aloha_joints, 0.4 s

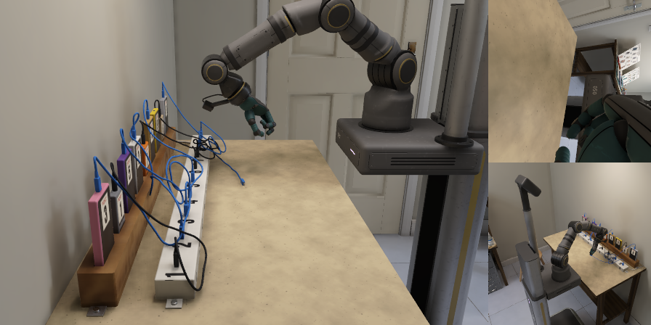R joints -30 48 -25 79 16 102 122, 400 100 925, -36 41 -84, -68 -73 -6, 6, tips 15 26 91, 15 53 92, 6 36 62. Torso joints 564. Base. Camera 496 1228 1243, -3 -94 -33, -100 3 1
[-0.519, 0.844, -0.440, 1.380, 0.271, 1.785, 2.131, 0.07, 0.015, 0.026, 0.091, 0.015, 0.053, 0.092, 0.006, 0.036, 0.062, 0.564, 0.000, 0.000, 0.000]

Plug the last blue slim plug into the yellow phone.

[-0.645, 0.868, -0.491, 1.407, 0.533, 1.487, 2.683, 0.07, 0.016, 0.025, 0.091, 0.015, 0.053, 0.092, 0.006, 0.036, 0.062, 0.564, 0.000, 0.000, 0.000]
